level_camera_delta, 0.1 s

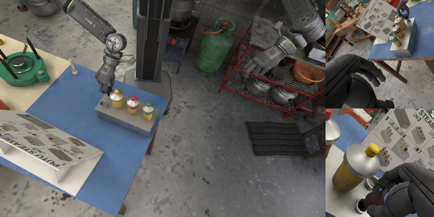R -145 667 494, 0 100 0, -46 0 -89, 21, tips 13 23 104, 20 56 105, 5 56 105, -9 35 47, -18 35 43. L 388 458 464, 0 100 0, 89 0 45, 32, tips 13 -17 105, 20 -62 105, 5 -62 105, -8 -34 56, -18 -33 50. Base. Camera 805, 12 84 52, 99 -14 0

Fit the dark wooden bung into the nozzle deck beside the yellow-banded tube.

R501501500500500500486t502518494i499491498m500492497r500500500l500500500 L500500500500500500499t500500500i500500500m500500500r500500500l500500500 B500500500
